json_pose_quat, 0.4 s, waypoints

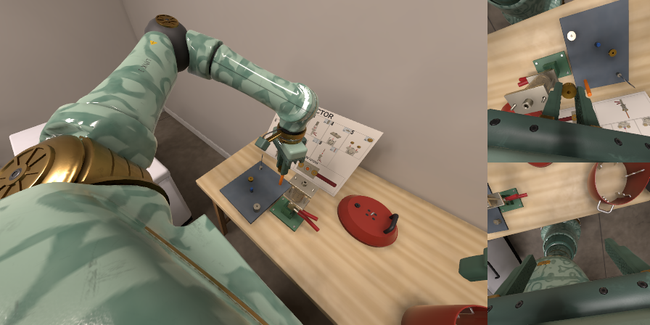R 305 -149 430, 0 0 -100, 0 -100 0, 110. L 430 202 235, 0 -3 -100, 50 87 -2, 21. Base. Camera 117 56 623, 47 47 -75, 71 -70 0
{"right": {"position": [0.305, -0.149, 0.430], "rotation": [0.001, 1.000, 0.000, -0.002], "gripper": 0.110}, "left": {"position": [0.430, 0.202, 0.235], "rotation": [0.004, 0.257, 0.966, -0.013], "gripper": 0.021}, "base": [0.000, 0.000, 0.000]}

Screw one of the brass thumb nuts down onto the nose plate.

{"right": {"position": [0.306, -0.149, 0.430]}, "left": {"position": [0.436, 0.185, 0.251], "rotation": [0.009, -0.132, 0.991, -0.010], "gripper": 0.013}}
